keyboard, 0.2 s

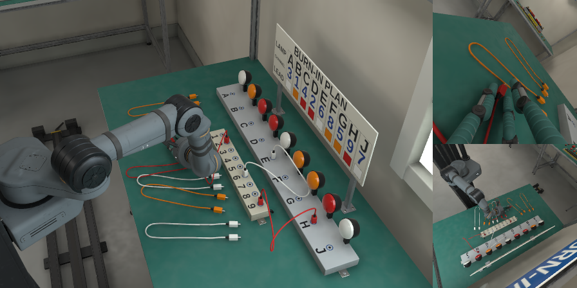R -171 1121 1231, -42 42 81, -20 -91 37, 30. Base. Camera 1945, -1 68 73, 100 2 0

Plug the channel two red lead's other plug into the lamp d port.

> f2 w1 x22
